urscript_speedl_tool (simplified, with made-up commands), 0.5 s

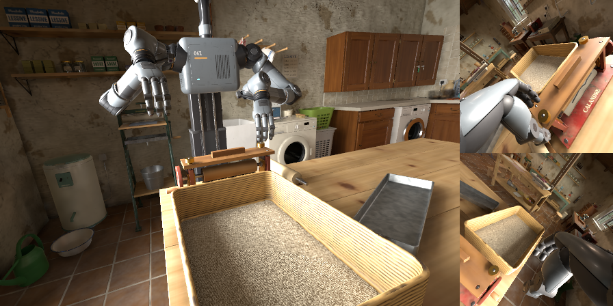R -197 33 601, 0 100 0, 46 0 -89, 55, tips 17 10 124, 27 82 125, 6 82 125, -16 82 121. L 106 161 777, 0 100 0, 0 0 100, 57, tips 17 -8 124, 27 -82 125, 6 -82 125, -16 -82 121. Base. Camera 1163, -2 28 96, 100 6 0

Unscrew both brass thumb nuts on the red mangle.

right: speedl(in_tool([0.056, 0.003, 0.110, -0.01, 0.00, -0.19]), a=5)
right: rq_move(142)
right: set_thumb([0.000, 0.002, 0.000])
right: set_index([0.000, -0.001, 0.000])
right: set_middle([0.000, -0.002, 0.000])
right: set_ring([0.000, -0.002, 0.000])
left: speedl(in_tool([0.000, -0.001, 0.001, 0.00, 0.00, 0.00]), a=5)
left: rq_move(165)
left: set_thumb([0.000, -0.003, -0.002])
left: set_index([0.000, 0.002, 0.000])
left: set_middle([0.000, 0.001, 0.000])
left: set_ring([-0.001, 0.001, 0.000])
set_base([0.000, 0.000, 0.000])
